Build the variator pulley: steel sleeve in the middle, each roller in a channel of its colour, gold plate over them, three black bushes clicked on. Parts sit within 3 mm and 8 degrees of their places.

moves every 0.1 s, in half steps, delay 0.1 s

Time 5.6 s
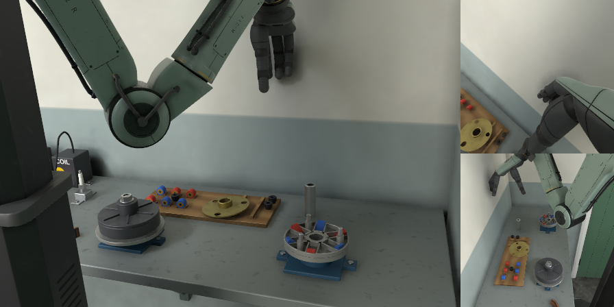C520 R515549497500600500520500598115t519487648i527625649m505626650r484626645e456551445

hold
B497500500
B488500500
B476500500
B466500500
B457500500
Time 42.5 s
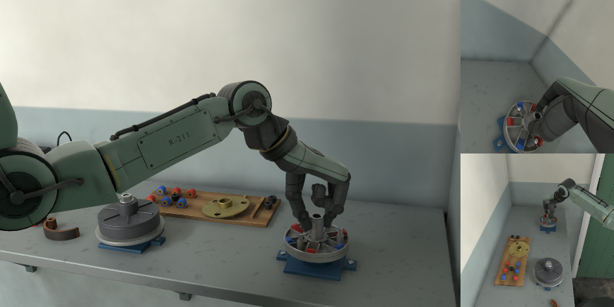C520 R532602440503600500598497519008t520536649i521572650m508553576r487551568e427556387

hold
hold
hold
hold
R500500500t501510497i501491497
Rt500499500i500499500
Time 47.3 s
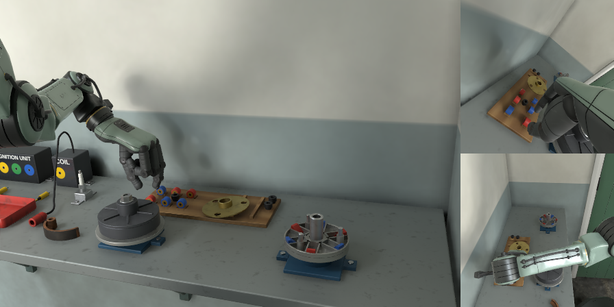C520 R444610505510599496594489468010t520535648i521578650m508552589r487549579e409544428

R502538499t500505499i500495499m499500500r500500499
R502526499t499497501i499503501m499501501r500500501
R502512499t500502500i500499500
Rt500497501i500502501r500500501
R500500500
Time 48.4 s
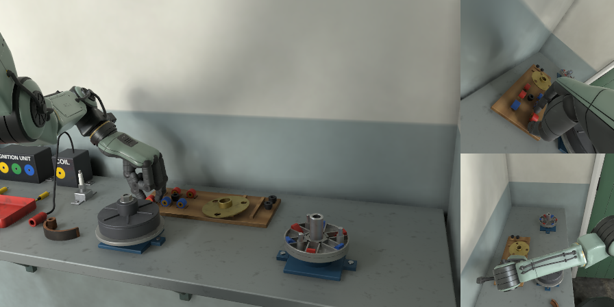C520 R445616506510599496594489468010t520536649i521577650m507553589r487548580e409543429

Rt500506500i500494500
Rt500501500i500499500
Rt500504498i501495498r500500499
Rt500508497i501492497m500500497r500500497
Rt501511497i502489497m501500496r500500496
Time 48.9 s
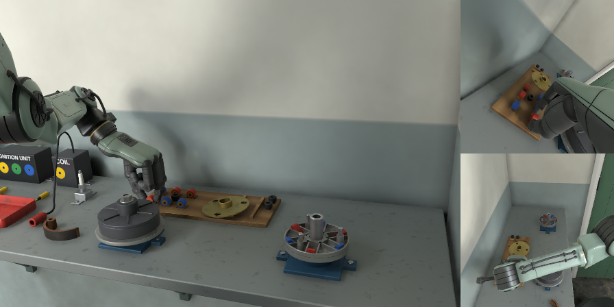C520 R445616506510599496594489468005t519539649i521573650m507553589r487548579e409543429

Rt501511497i501491497
R500494500m500500496r500500497
R498482501i501491497m500500496r500500497
R510472491500502500500r500500497
R533464475500504500500m500500496r500501497
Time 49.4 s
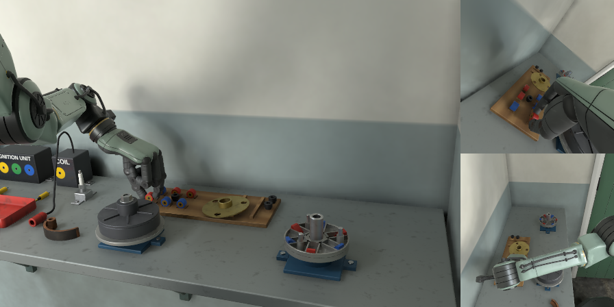C520 R445612505510599496594489468004t519540648i521573650m508553582r487549573e410544428

R557464456499508498500m500500496r500501497
R580468442498514494500
R594474434496518493500t502510497m500500497r500501497
R598478431496522491500m500501497r500501497
R597480429495524489500
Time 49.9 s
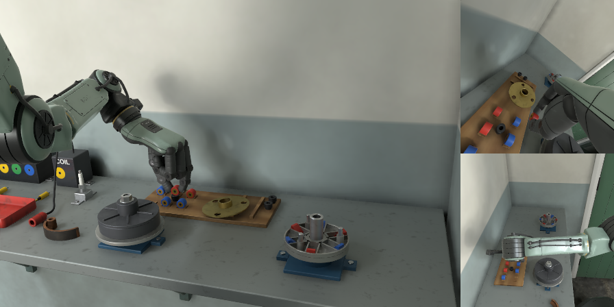C520 R465604491513599494589486457004t519540648i521573650m508553578r487550570e415548420

R597480429493524489500r500501498
R598480431493526489500
R598482431493526489500
R599482430493526489500
R599484430493526489500
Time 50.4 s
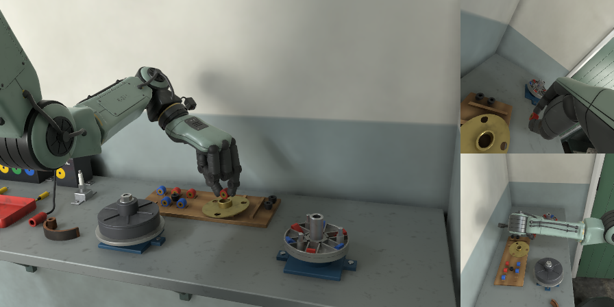C520 R493599471519597485575476438004t520540648i521573650m508554576r487551567e424549415

R599488430492522492500
R598494431492520494500
R586508436494516493500
R567526449497508495500
R543532466499504496500
